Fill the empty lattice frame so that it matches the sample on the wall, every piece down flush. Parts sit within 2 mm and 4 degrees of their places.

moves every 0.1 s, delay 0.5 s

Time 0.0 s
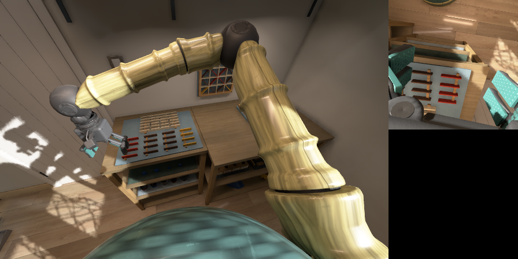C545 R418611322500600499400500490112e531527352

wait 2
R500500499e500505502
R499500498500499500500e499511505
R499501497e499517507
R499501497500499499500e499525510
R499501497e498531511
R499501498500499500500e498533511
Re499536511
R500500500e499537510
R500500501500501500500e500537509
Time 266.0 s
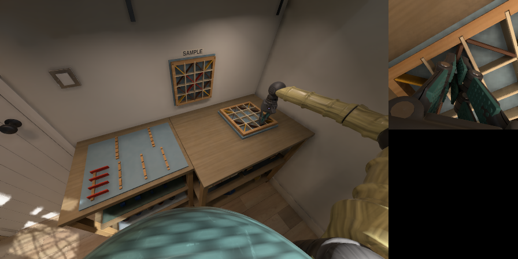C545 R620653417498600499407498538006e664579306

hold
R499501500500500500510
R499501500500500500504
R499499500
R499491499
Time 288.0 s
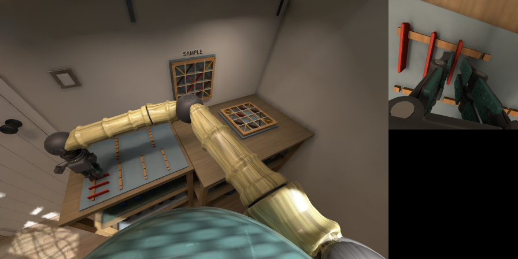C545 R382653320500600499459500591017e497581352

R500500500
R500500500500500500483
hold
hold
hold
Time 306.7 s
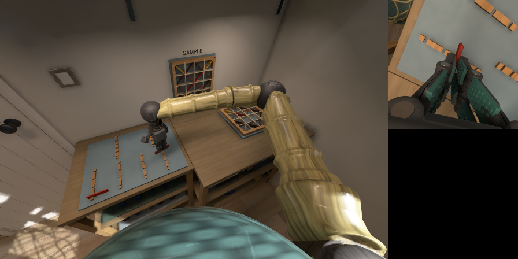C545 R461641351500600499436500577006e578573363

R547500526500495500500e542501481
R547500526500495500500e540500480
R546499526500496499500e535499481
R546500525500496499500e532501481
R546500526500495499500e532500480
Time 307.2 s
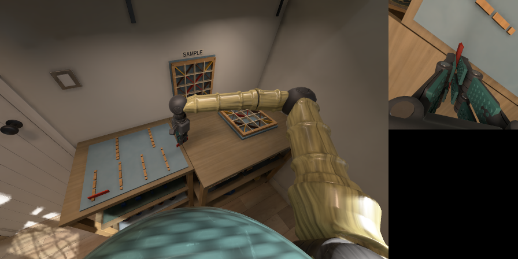C545 R487643366500600498429501571006e604576356

R547500526500495500500e529501480
R547500525500495500500e529502479
R546499526501495499500e525501481
R546500526501495499500
R546499526500496499500
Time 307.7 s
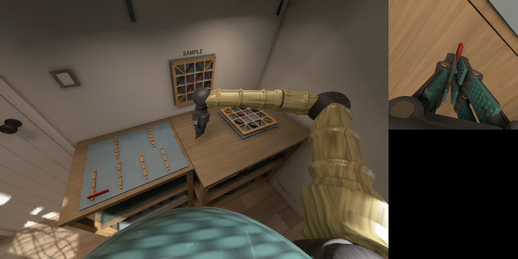C545 R513642380500600498423501564006e625575345

R546500525500496500500
R546499526500495500500e516503485
R546499526500495499500e516504485
R547500526501495499500
R546500525501495499500
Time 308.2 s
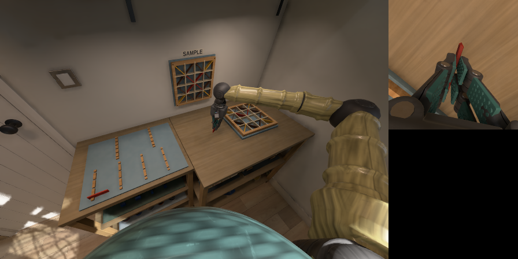C545 R539642394500600498418501557006e640576334

R546500525500495499500
R546500526500496500500
R546502526501496500500e506505494
R545504525501495499500
R542507523501495499500
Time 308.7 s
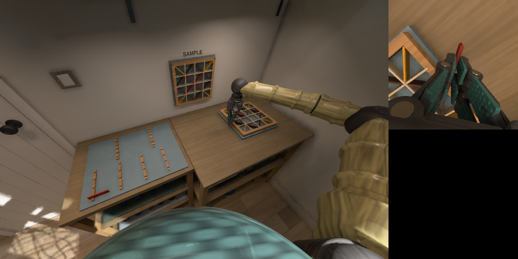C545 R565643408500600498413501549006e649577325

R535511520501497499500
R522514512500498499500
R508514505
R500509501
hold
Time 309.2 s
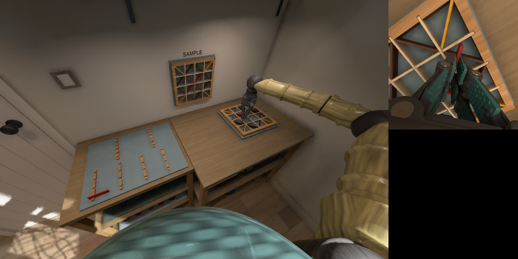C545 R590644422500600498409501541006e652578321

R499499499501500500500
hold
hold
R498500500
R497501499
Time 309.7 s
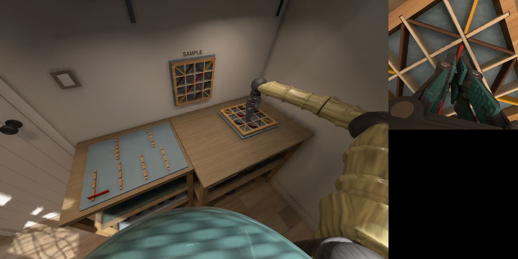C545 R599650426501600498408502538006e652580321

R498502499
R499502500
R499502500
R499503499
R499504499
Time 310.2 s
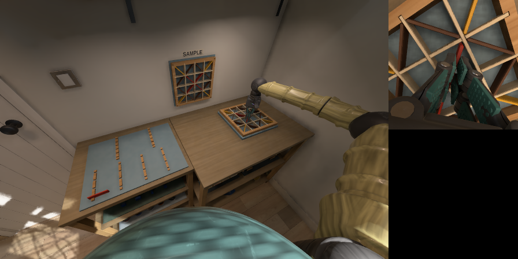C545 R598650426501600498408501538006e653580321

R500504500
R500505500
R499507499
R499508499
R499507500
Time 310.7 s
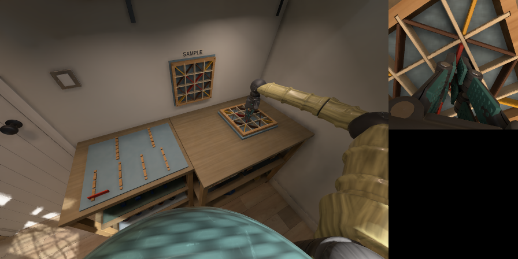C545 R598652426501600498408501538006e652581321

R500506500
R500505500
hold
hold
R499501499500500500510
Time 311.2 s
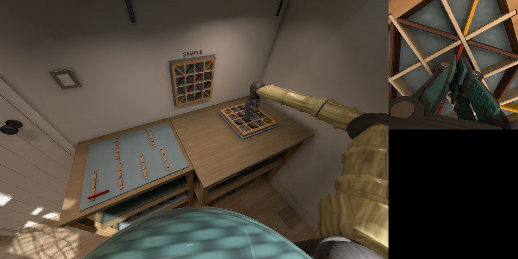C545 R598656426501600498408501538006e652582321

R499501499500500500504
R499495500
R499486500
R495478497
R488476493500501500500
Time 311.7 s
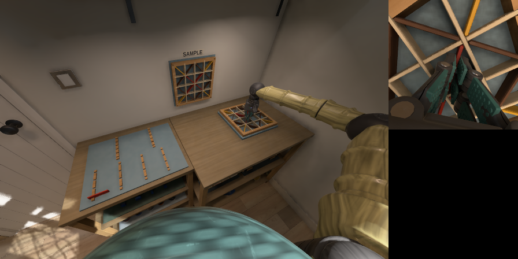C545 R598657426501600498408501538006e652582322

R477479486500503500500
R465484478500504500500e501497499
R456490473500504500507e499499501
R453495471500505500500e497498503
R452498471500505500500e495499506
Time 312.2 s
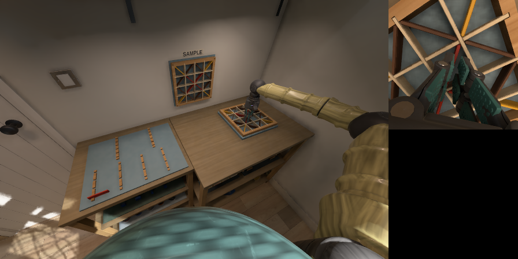C545 R597652425501600498408501538010e652580321

R452499471499505500500e493501508
R452499471499505501500
R452502470499505501500
R453500471500505501500
R452499470500505500500
